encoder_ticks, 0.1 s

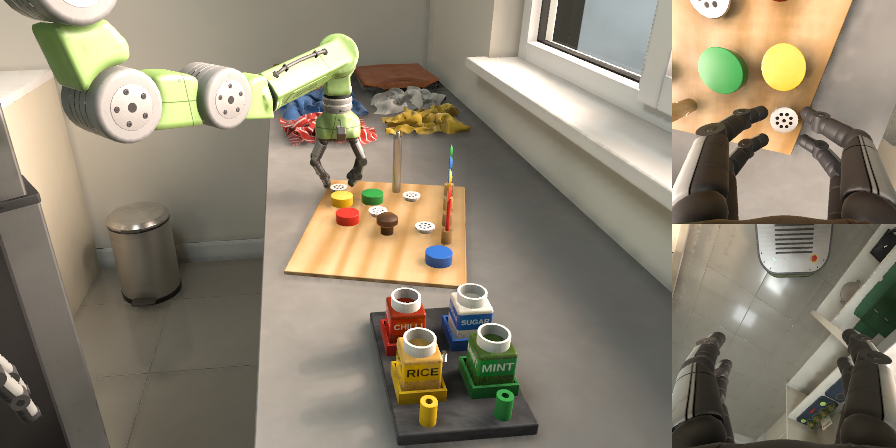R joints -23 -43 96 65 73 -163 6, 383 -68 137, 0 0 -100, 0 100 0, 126, tips 18 -74 147, 18 74 147, -18 74 147, -18 -74 147. L joints 100 13 56 29 42 -122 -4, -7 706 40, 0 -1 -100, -59 -81 1, 36, tips 19 26 147, 18 -26 146, -18 -26 146, -18 26 146. Torso joints 737. Base. Camera 869 -15 508, -69 56 -46, 64 77 -2
1787,1559,3140,2786,2882,194,2119,126,18,-74,147,18,74,147,-18,74,147,-18,-74,147,3183,2198,2683,2383,2528,656,2007,36,19,26,147,18,-26,146,-18,-26,146,-18,26,146,737,0,0,2048

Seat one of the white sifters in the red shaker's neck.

1787,1559,3140,2786,2882,194,2119,126,18,-74,147,18,74,147,-18,74,147,-18,-74,147,3182,2195,2670,2389,2517,675,1997,36,19,26,147,18,-26,146,-18,-26,147,-18,26,146,737,0,0,2048
